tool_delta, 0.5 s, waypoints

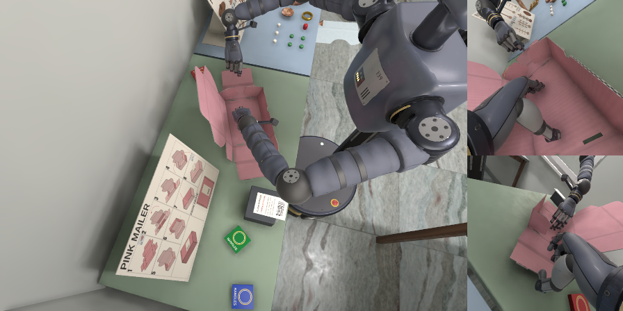R 24 926 814, 2 98 -17, 15 -17 -97, 29, tips 15 17 106, 16 78 108, 6 44 74, -10 40 66, -21 39 60. L 56 958 545, -2 100 3, 11 3 -99, 96, tips 15 10 122, 21 -106 124, 4 -107 126, -12 -107 122, -28 -104 102. Base. Camera 973, 1 92 39, 100 -1 0

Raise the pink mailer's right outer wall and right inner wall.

R497478542500501500502t500498501i500500499m500500501r500501500l499500500 L503505523497502500500t503499501i500500500m498494500 B500500499
